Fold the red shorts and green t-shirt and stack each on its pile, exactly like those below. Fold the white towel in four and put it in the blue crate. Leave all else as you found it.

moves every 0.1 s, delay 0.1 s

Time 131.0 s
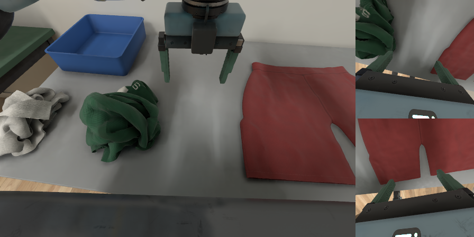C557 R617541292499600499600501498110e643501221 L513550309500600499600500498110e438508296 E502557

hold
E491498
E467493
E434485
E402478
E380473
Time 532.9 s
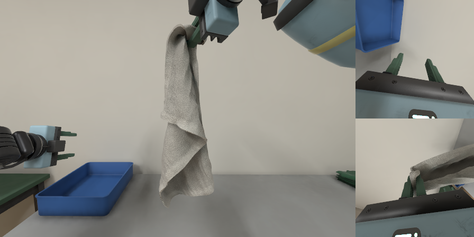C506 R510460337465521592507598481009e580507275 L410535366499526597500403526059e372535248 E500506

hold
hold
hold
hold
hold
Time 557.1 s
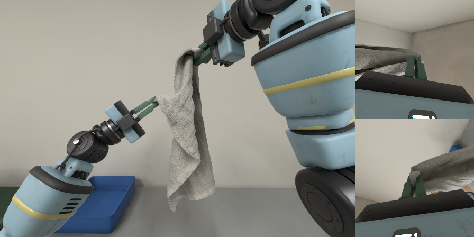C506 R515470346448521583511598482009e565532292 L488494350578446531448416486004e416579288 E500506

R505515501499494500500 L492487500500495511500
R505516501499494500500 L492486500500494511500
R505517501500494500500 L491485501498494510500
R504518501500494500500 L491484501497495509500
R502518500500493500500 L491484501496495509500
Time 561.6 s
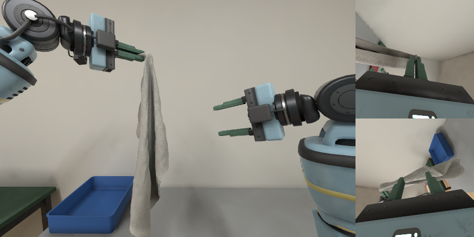C506 R529509337427524564518597484056e578572294 L478464352576503565502400502005e406522278 E500506

E500509
E500530
E500551
E500557
E500543
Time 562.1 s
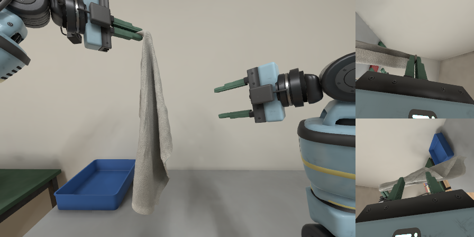C513 R529506337427524564518597484056e578569294 L478461352576503565503400502005e406519278 E500514

hold
hold
hold
hold
hold
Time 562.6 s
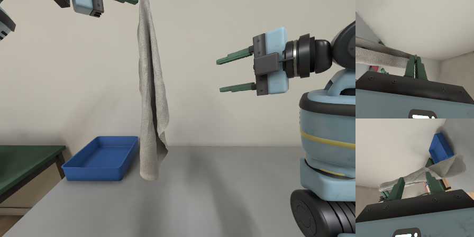C520 R529503337427524564518597484056e578566294 L478458352576503565503400502005e406516278 E500520

hold
hold
hold
hold
hold
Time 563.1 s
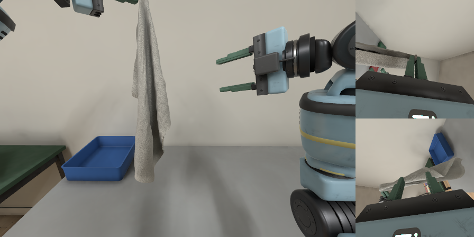C520 R529503337427524564518597484056e578566294 L478458352576503565503400502005e406516278 E500520

hold
hold
hold
hold
hold
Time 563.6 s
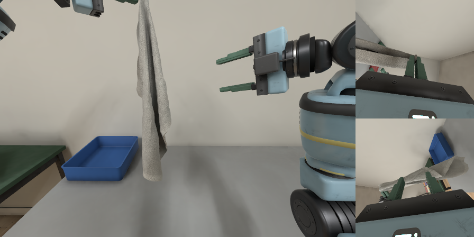C520 R529503337427524564518597484056e578566294 L478458352576503565503400502005e406516278 E500520

hold
hold
hold
hold
hold
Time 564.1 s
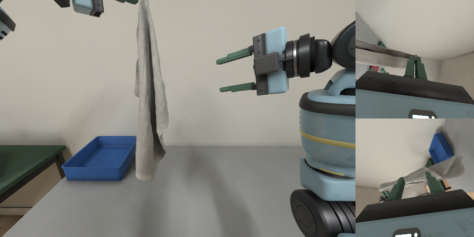C520 R529503337427524564518597484056e578566294 L478458352576503565503400502005e406516278 E500520

hold
hold
hold
hold
hold
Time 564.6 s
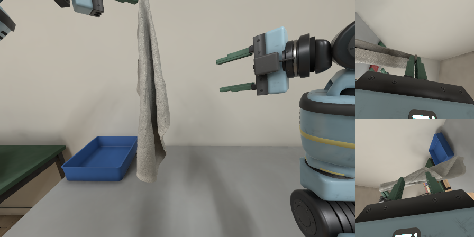C520 R529503337427524564518597484056e578566294 L478458352576503565503400502005e406516278 E500520

hold
hold
hold
hold
hold
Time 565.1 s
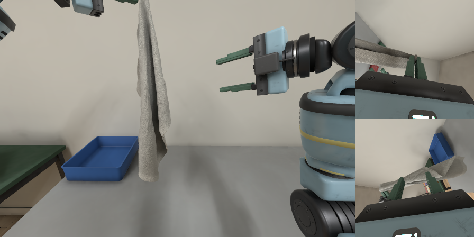C520 R529503337427524564518597484056e578566294 L478458352576503565503400502005e406516278 E500520

hold
hold
hold
hold
hold
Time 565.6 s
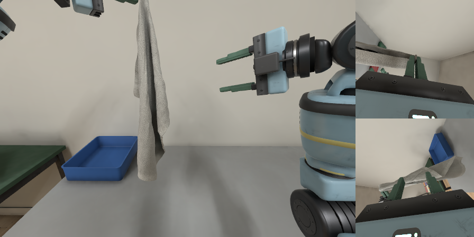C520 R529503337427524564518597484056e578566294 L478458352576503565503400502005e406516278 E500520

hold
hold
hold
hold
hold
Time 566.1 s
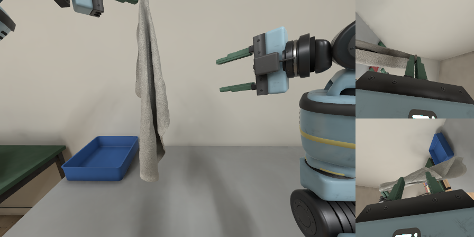C520 R529503337427524564518597484056e578566294 L478458352576503565503400502005e406516278 E500520

hold
hold
hold
hold
hold
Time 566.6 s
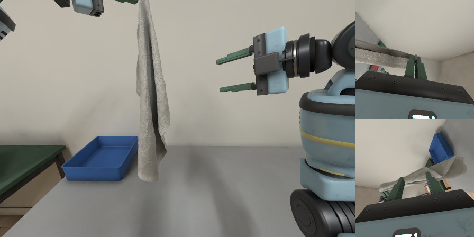C520 R529503337427524564518597484056e578566294 L478458352576503565503400502005e406516278 E500520

L500500502500498500500
L500500504500495500500
L501500504500493500500
R500500500 L501500504500493500500
L500501505499492500500
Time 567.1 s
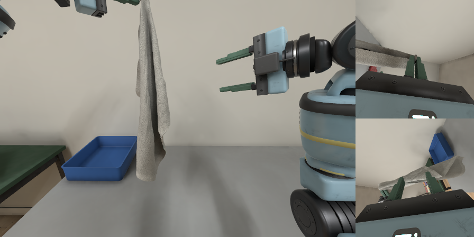C520 R529503337427524564518597484056e578566294 L479458353571503571502400502005e406515278 E500520

L500501506499491500500
L500501507500490500500
L501500506500490500500
L501500507499489500500
L500501507499489500500
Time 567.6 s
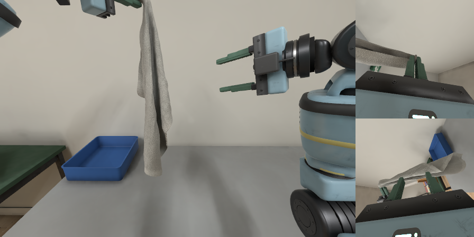C520 R529503338427524564518597484056e578566294 L479459357557504582502400503005e406512276 E500520

L500502507500488500500
L500501507500488500500
L501501507499488500500
L500502508499487501500
L500501507500487501500
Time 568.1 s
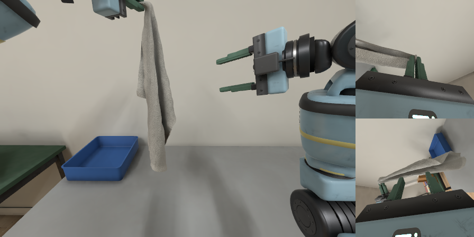C520 R529503338427524564518597484056e578566294 L479459361537505593501400505005e410507275 E500520

L500501507500487500500
L500501507499487500500
L500501507499487500500
L500501507500487500500
L500501506500487500500
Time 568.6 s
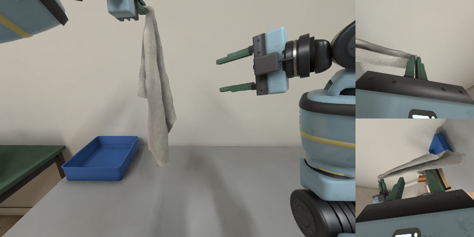C520 R529503338427524564518597484056e578566294 L478460365513506599501400506005e419502275 E500520

L500501506500487500500
L500502506500488500500
L500502506500488500500
L500501505499489500500
L500501504499489500500
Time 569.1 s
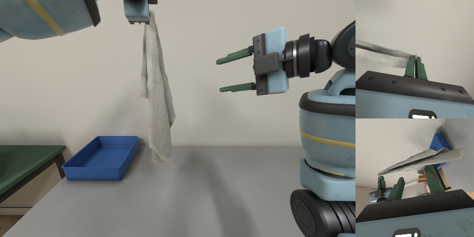C520 R529503338427524564518597484056e578566294 L478461369489506599499400506005e430499276 E500520

L500501504500489500500
L500502505500490500500
L500501505500491500500
L500501504500492500500
L500501502500493500500
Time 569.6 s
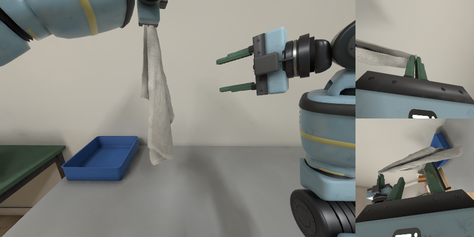C520 R529503338427524564518597484056e578566294 L478461371471506595498400506005e443498276 E500520

L500500502500493500500
L500500502499494500500
hold
L500500500
hold
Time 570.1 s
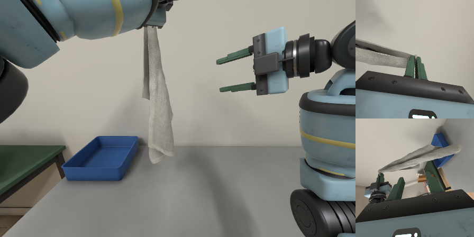C520 R529503338427524564518597484056e578566294 L478462372462507592498400507005e452498275 E500520

hold
hold
hold
hold
hold
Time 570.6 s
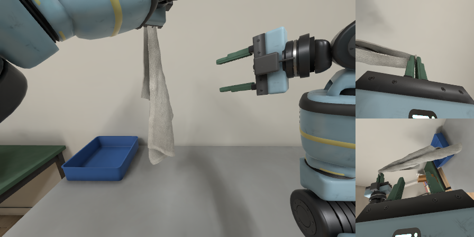C520 R529503338427524564518597484056e578566294 L478462372462507592498400507005e452498275 E500520

hold
hold
hold
hold
hold
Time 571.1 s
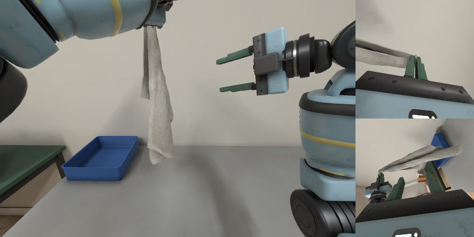C520 R529503338427524564518597484056e578566294 L478462372462507592498400507005e452498275 E500520

hold
hold
hold
hold
hold
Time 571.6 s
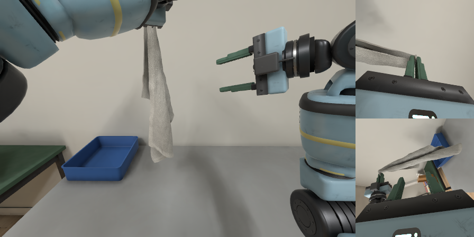C520 R529503338427524564518597484056e578566294 L478462372462507592498400507005e452498275 E500520

hold
hold
hold
hold
hold
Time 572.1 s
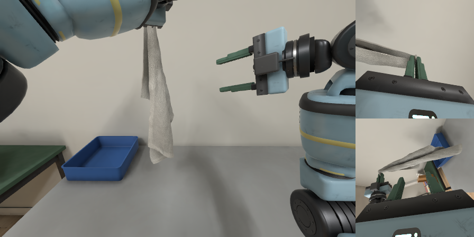C520 R529503338427524564518597484056e578566294 L478462372462507592498400507005e452498275 E500520

hold
hold
hold
hold
hold
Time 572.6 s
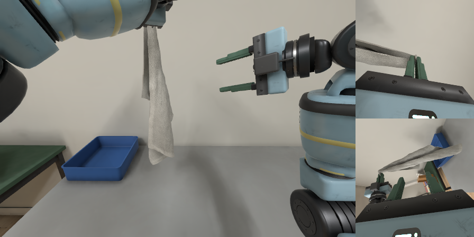C520 R529503338427524564518597484056e578566294 L478462372462507592498400507005e452498275 E500520

hold
hold
hold
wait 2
E500510
E500536
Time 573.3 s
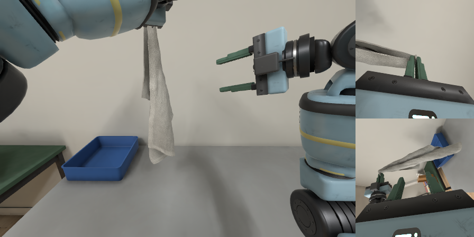C520 R529503338427524564518597484056e578566294 L478461372462507592498400507005e452498275 E500520

E500567
E500590
E500594
E500576
hold
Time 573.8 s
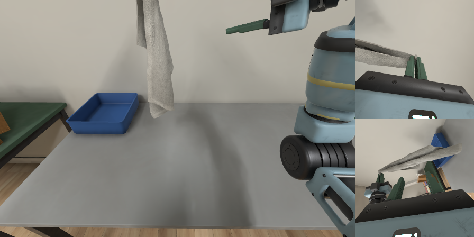C539 R529495340427524564518597484056e578557297 L478453375462507592498400507005e452490278 E500540

hold
hold
hold
hold
hold
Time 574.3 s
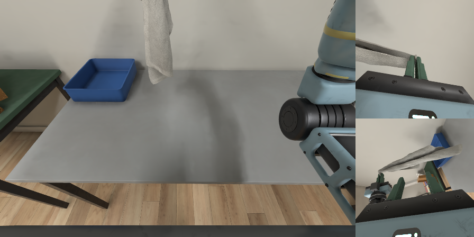C548 R529491343427524564518597484056e578554300 L478450377462507592498400507005e452486280 E500549

hold
hold
R501501500 L500501499
R506504499499498498500 L501504496499499499500
R512508498498497497500e513499498 L502507493497498498500
R516510497497496496500e522499497 L504509491496498498500
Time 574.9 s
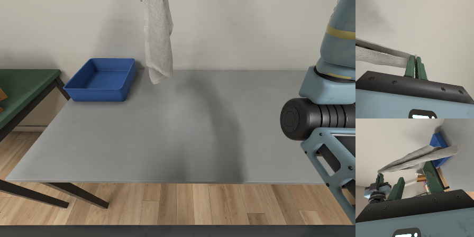C548 R531492342426526563520597483056e579554299 L478451376461509592496400508005e452486280 E500549

R518512497496495495500e527498495 L505511490495498498500
R519513497496495495500e529498493 L504512489495498498500
R519514497496495494500e530498491 L503512488495498498500
R518517497496494493500e529498490 L503515488494498497500
R518518496495493493500e527498490 L504515488494498497500
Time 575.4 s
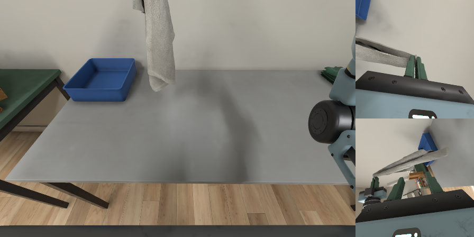C548 R542501341424539552533592479056e597553295 L481458369458520589491402518004e450486280 E500549

R516520496495493493500e525498490 L504516487494497497500
R513520497495493493500e523497490 L504516486493497497500
R508521497495493492500e520496490 L504517485493497497500
R504524497496493491500e517497491 L504518485493497496500
R502526498497493490500e515497492 L504519484493498496500
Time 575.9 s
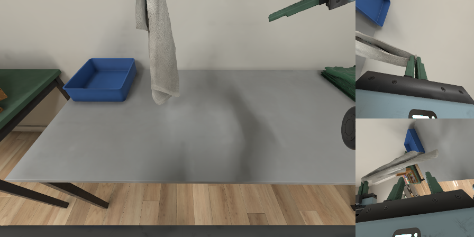C548 R548511339425553539547585477056e607552291 L483467362455531584486405527005e450486280 E500549

R501528498497493489500e512497493 L504520482493499496500
R501528498498493489500e510498494 L504521481493499496500
R501530498498492489500e511497493 L504522480493499496500
R501532498498492488500e508499495 L504523480493498496500
R501531498499492488500e505499496 L504522480492498496500e494501501
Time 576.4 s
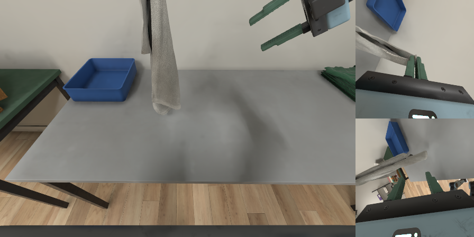C548 R548527338433569526567572482056e614551287 L485478352456545578478410539005e446487282 E500549

R501533498498492488500e506498496 L504524483492499496500
R501532498498492488500e506497496 L503523487493499496500
R501532498498492489500e503498498 L502525496495500498500e493503502
R501530498498493489497e502497499 L501524504e491500500
R500529499500493489500e500499500 L500524512501501501500e493506504
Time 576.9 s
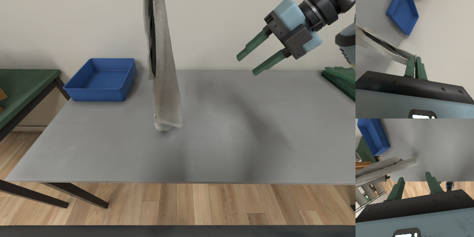C548 R549545337447583515583555491056e617550285 L487491346458555572473416548005e443489283 E500549

R499527500502492489500 L500525520503502501500
R497527500502493489500 L500525525504502501500
R495526500502493490500 L500524526504503502500
R493525500503493491500e497500502 L500523525504504502500
R492523500503493491500e498496502 L500522524503505501500
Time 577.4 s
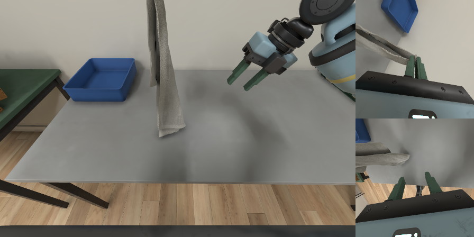C548 R547562336464593512593535507053e615551286 L487506359460549577477413543005e439497288 E500549

R492521500503494491500e496497503 L499522523503505501500
R490521500503494491497e493501505 L498522524503505501500
R490520500502494492497 L497522524503506501500
R490518500502494493500 L497521523503506502500
R491516500502495493500 L497519522503505502500
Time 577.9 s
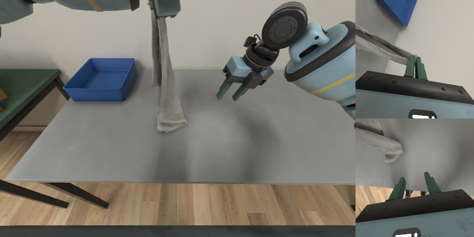C548 R542572336477596513596521519050e612551287 L485517371466544583483410541004e436503292 E500549

R492516500502496493500 L496518520503505501500
R492514500502496494500 L496518518503507501500
R492511500501496495500 L496516517502509500500
R495507500 L495516516502510500500
L494515515503511500500
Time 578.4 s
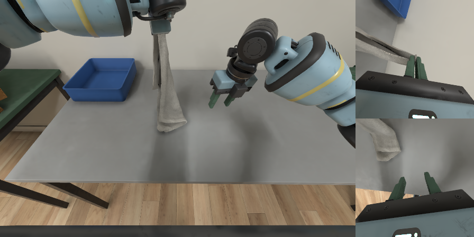C548 R537580336487598514596509527050e607553290 L483528382479539589490408538004e428512294 E500549

L494515514502511500500
L493514513502510500500
L492513512502510500500
L490512512502510501500
L490512511502510501500
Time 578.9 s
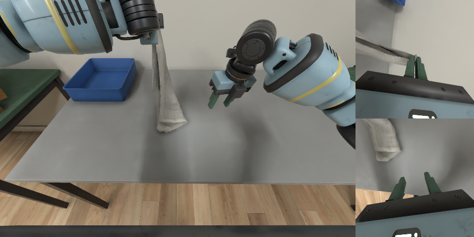C548 R538580336487598514596509527050e607553290 L479535389495536593497407536004e420517294 E500549

L490511510502509500500
L490510509502508500500
L490509508502508500500
L490509507501508500500
L490508506501508500500
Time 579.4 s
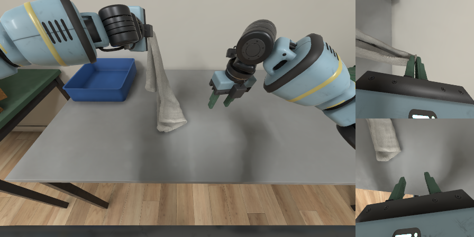C548 R538580336487598514596509527050e607553290 L474541394510533594503406533004e410523292 E500549

L490507506502507500500
L490507505502507500500
L491506504501506501500
L493504503501505501500
L496502502501503500500
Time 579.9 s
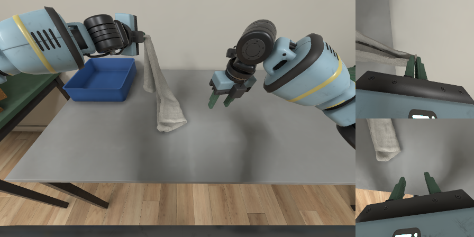C548 R538580336487598514596509527050e607553290 L468545396522531592508405530004e404527290 E500549

L498501501
hold
hold
hold
hold
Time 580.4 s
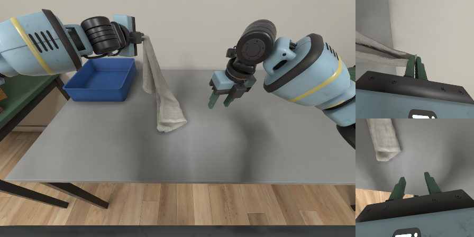C548 R538580336487598514596509527050e607553290 L467546397524530592508405529004e402527289 E500549

hold
hold
hold
hold
hold
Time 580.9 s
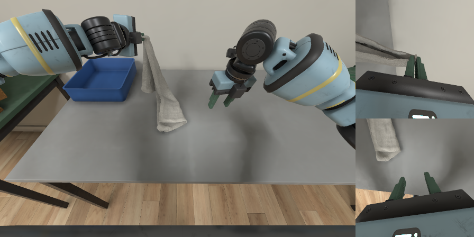C548 R538580336487598514596509527050e607553290 L468546397524530592508405529004e402527289 E500549

hold
hold
hold
hold
hold
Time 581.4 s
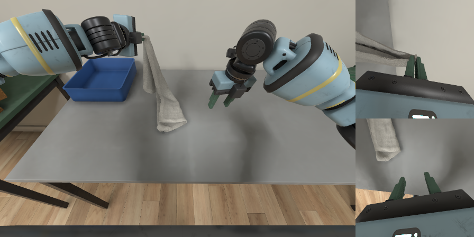C548 R538580336487598514596509527050e607553290 L468546397524530592508405529004e402527289 E500549

hold
hold
hold
hold
hold
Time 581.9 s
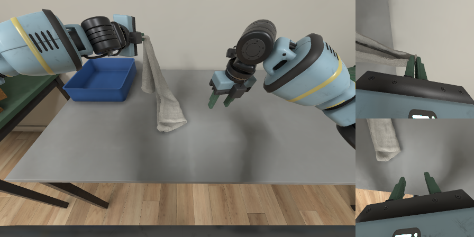C548 R538580336487598514596509527050e607553290 L468546397524530592508405529004e402527289 E500549

hold
hold
R497501500501497498500
R493502500502495497500
R491503500502494496500
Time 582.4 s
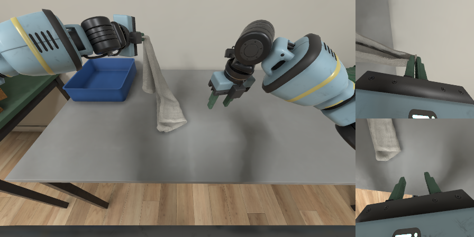C548 R537580336488598515595507530050e606553291 L468546397523530592508405529004e402527289 E500549

R491503500502493496500
R490504500502492496500
R489504500502492495500
R489505500503491494500
R489505501503490494500
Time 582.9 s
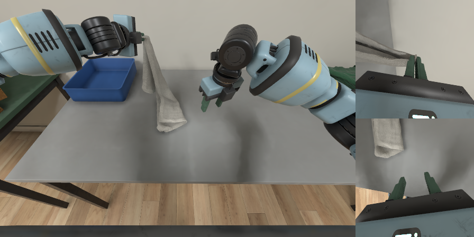C548 R531582336494598518590498543050e601552293 L468546397523531592508405529004e402527289 E500549

R488506500503490495500
R488506501503490495500
R487507500503489494500
R487506501504489493500
R487507501504489493500
